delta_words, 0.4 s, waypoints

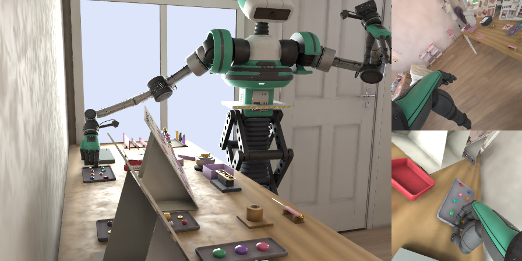R -406 387 1469, 0 100 0, 24 0 -97, 0, tips 18 36 106, 20 54 108, 6 45 62, -10 42 56, -22 41 51. L 649 -48 1352, 0 100 0, -21 0 98, 96, tips 15 12 123, 21 -106 124, 4 -106 125, -13 -107 122, -28 -104 102. Base. Camera 391, 0 15 99, 100 -1 0

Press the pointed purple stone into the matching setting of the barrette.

R right 1 up 10 near 7 cw 13 open 5t500496501i499508500m500499508r500498506l500498505 L right 0 B500500500
